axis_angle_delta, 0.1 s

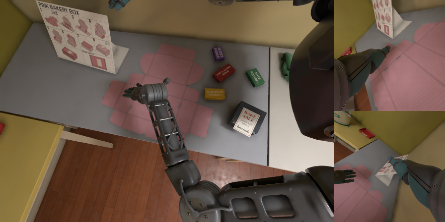R 577 -160 1174, 0 0 -100, 100 0 0, 30, tips 57 104 74, 27 143 97, 4 153 102, -18 145 97. L 585 37 872, -3 3 -100, -94 33 4, 28, tips 55 -104 75, 26 -140 101, 5 -153 102, -18 -145 97. Base. Camera 373 281 1545, 14 -29 -95, -98 -19 -9

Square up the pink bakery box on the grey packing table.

right position: 0.0 0.1 -0.3; gripper: 2.9; thumb: -0.1 0.0 0.0; index: 0.0 0.0 -0.1; middle: 0.0 0.0 0.0; ring: 0.0 0.0 0.0
left position: 0.0 0.0 0.0; rotation: -0.18 -0.61 0.77 0.1; gripper: 2.8; thumb: 0.0 0.0 0.0; index: 0.0 -0.2 -0.3; middle: 0.0 0.0 0.0; ring: 0.0 0.0 0.0
